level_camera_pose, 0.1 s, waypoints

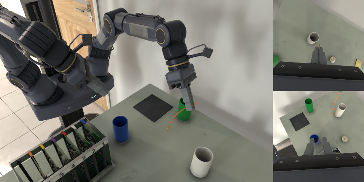R -110 388 492, 59 80 14, 29 -4 -96, 24. L 157 423 447, 28 83 -48, -53 -29 -80, 0. Camera 1479, -1 63 78, 100 1 0
R472597373559580514529496404024 L539606362528583452447471420000

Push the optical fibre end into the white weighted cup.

R473597373558580514529496404024 L548604352545563437424489435000
